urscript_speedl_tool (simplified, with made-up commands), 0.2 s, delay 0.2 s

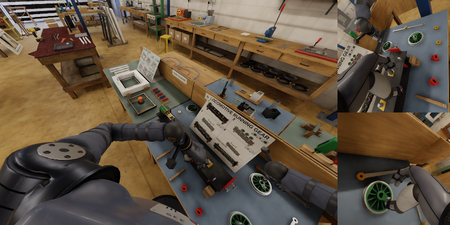R 535 682 132, 1 100 0, 100 -1 -9, 42, tips 15 18 124, 24 75 125, 6 75 125, -10 40 66, -21 39 59. L 114 542 175, 0 100 0, -96 0 29, 37, tips 15 -21 124, 24 -73 125, 7 -73 125, -10 -40 66, -21 -39 59. Base. Camera 770, 0 74 67, 100 0 0

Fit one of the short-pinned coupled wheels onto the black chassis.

right: speedl(in_tool([0.001, -0.003, 0.078, 0.00, 0.00, 0.00]), a=5)
right: rq_move(143)
right: set_thumb([0.000, 0.000, 0.000])
right: set_index([0.000, 0.000, 0.000])
right: set_middle([0.000, 0.000, 0.000])
right: set_ring([0.000, 0.000, 0.000])
right: set_little([0.000, 0.000, 0.000])
left: speedl(in_tool([0.000, 0.000, 0.000, 0.00, 0.00, 0.00]), a=5)
left: rq_move(155)
left: set_thumb([0.000, 0.000, 0.000])
left: set_index([0.000, 0.000, 0.000])
left: set_middle([0.000, 0.000, 0.000])
left: set_ring([0.000, 0.000, 0.000])
left: set_little([0.000, 0.000, 0.000])
set_base([0.000, 0.000, 0.00])
